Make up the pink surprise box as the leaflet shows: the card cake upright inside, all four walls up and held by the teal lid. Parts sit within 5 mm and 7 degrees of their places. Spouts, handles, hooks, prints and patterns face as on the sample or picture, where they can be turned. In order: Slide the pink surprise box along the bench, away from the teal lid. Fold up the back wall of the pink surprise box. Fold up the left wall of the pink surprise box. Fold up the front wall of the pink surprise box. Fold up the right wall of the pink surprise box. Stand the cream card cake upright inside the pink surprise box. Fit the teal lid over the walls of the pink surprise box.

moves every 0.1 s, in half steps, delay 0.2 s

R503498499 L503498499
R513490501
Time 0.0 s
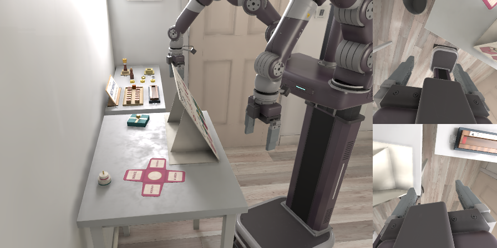C528 R488628607501600500457500590094e534521592 L557617443501600500458500591094e593504463

R530478505
R548462499
R562448485
R566440463
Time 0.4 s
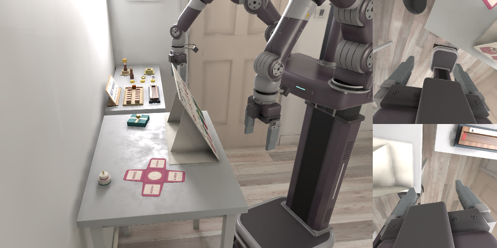C528 R493624607501600500457500590094e538516592 L557617443501600500458500591094e593504463

R564436441
R558436428
R555436425
R556436428498502499500
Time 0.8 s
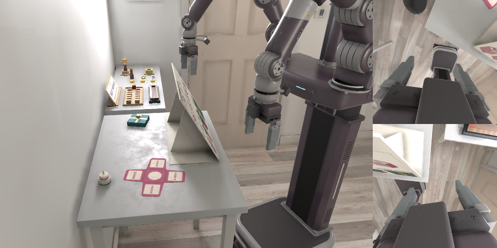C528 R506611597500600501457499590094e551501585 L557617443501600500458500591094e593504463

R557436426
R557436426
R557436426
R552442432
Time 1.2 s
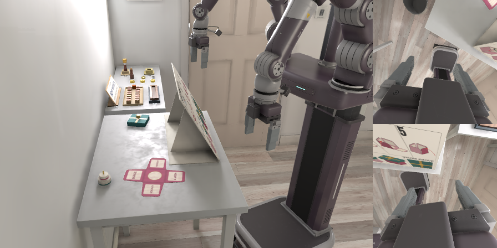C528 R518598581499600501457499591094e566491576 L557617443501600500458500591094e593504463

R545448440
R537458450
R530466462
R520478476
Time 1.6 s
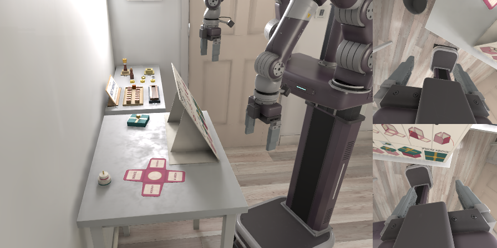C528 R527587568499600501458499591094e581485571 L557617443501600500458500591094e593504463

hold
R503496497
hold
R502498501
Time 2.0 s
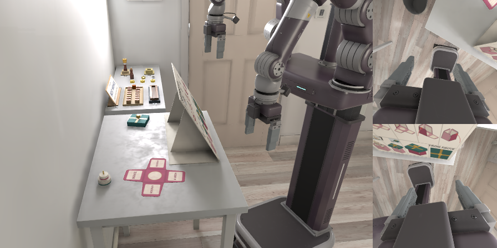C528 R529585565500600500458500591094e584485571 L557617443501600500458500591094e593504463

hold
hold
R504498501
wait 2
B501500500
B508498500
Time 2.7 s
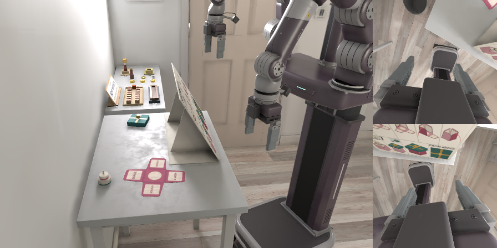C528 R529584565500600500458500591094e584485571 L557617443501600500458500591094e593504463

R502498501 B520495500
B534492499
B545489499
B553487499
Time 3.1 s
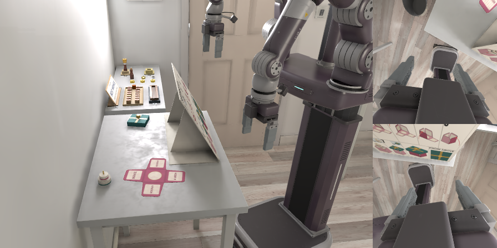C528 R523584564499600500458500591094e576485569 L551617442500600500458500591094e585504461

B557486499
B558486499
B556486499
B549487499
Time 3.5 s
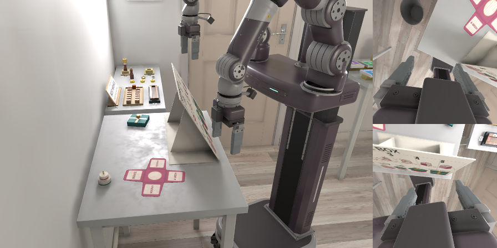C528 R494585558500600500458500591094e552485564 L521617436501600500458500591094e560504456

B540490499
B529493500
B516496500
hold
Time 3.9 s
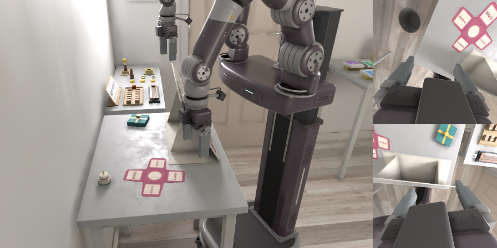C528 R479585556501600500458500591094e535485561 L505617433501600500458500591094e543503453

hold
B501500500
B503500500
B505499500
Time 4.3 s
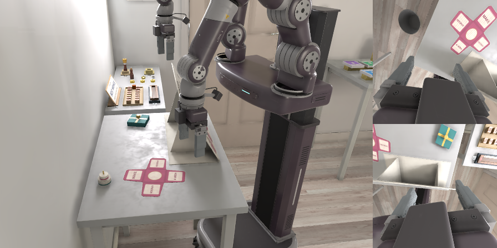C528 R479584556500600500458500591094e533485561 L506617433500600500458500591094e541503453

B505499500
B506498500
B507498500
B508498500
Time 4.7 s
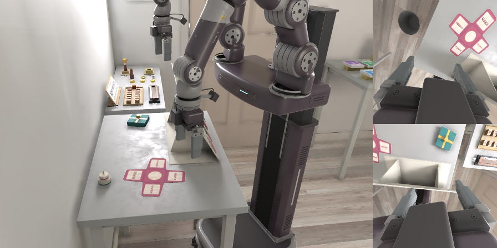C528 R475585555500600500458500591094e530485560 L502617432501600500458500591094e538504452

B508498499
B508498499
B509498500
B510498500
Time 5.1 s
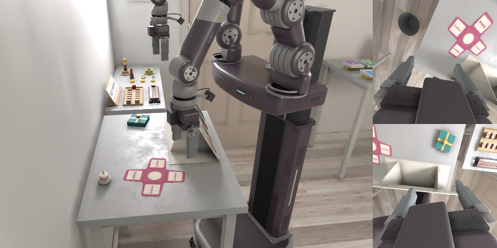C528 R472584554500600500458500591094e527485560 L498617432501600500458500591094e535504451

B510498500
B510497500
B511497500
B511497500
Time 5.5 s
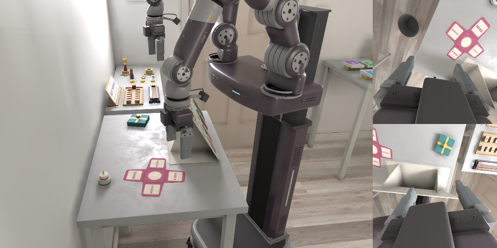C528 R468584554500600500458500591094e523485559 L495617431501600500458500591094e531504450

R502498501 B510498500
B510498500
B510498499
B510497499
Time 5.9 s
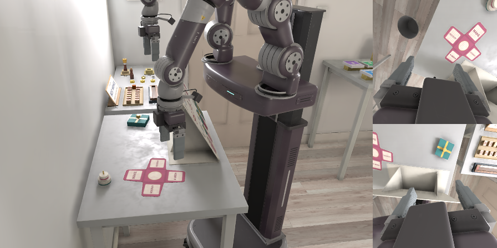C528 R463584553500600500458500591094e518485558 L490617430501600500458500591094e526504450

B509497500
B509498500
B508498500
B507498500
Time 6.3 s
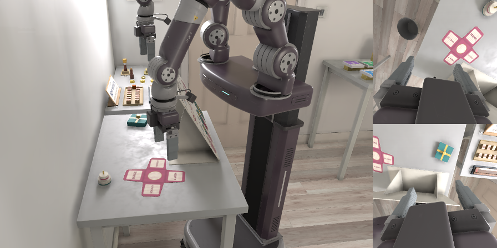C528 R459584552500600500458500591094e514485557 L485617430501600500458500591094e522504449

B507499500
B506499500
B505499500
B504499500
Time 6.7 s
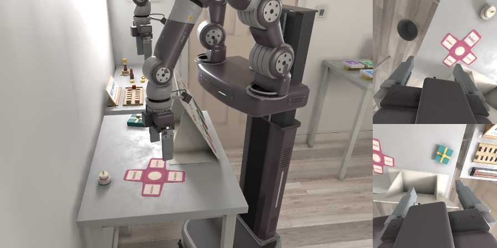C528 R457584551500600500458500591094e511485556 L483617429501600500458500591094e519504448

B503499500
hold
hold
B501500500
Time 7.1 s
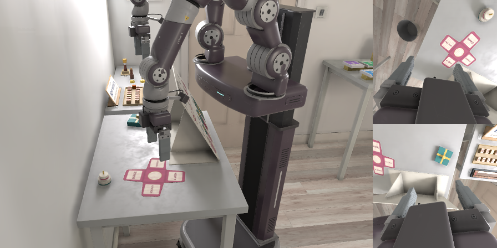C528 R455584551500600500458500591094e510485556 L481617429501600500458500591094e518504448

hold
B501500500
B502499500
B503499500
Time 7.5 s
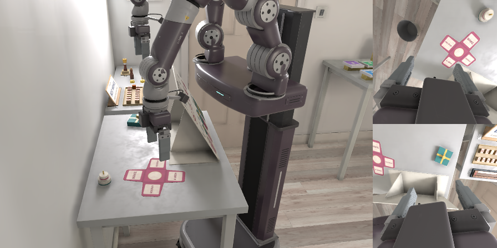C528 R455584551500600500458500591094e510485556 L481617429501600500458500591094e517504448

B503499500
B504499500
B504499500
B505499500
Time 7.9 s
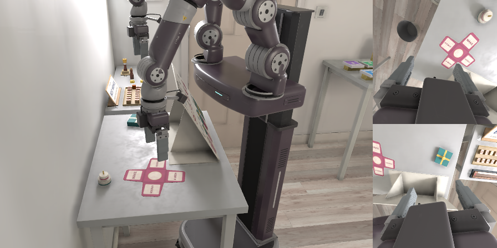C528 R453584551500600500458500591094e508485556 L480617428501600500458500591094e516504448

B505499500
B505499500
B505499499
B505499499
